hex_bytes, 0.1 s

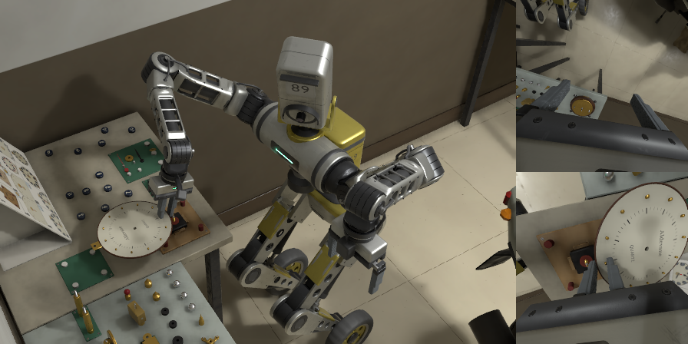R -243 1389 1240, -22 97 -13, -82 -26 -51, 19. L 206 1135 858, 0 100 0, 62 0 -78, 110. Base. Camera 1469, 1 70 71, 100 -1 0

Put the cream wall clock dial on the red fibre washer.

7FB7167C0800800800FFF800800800800800800000800800800
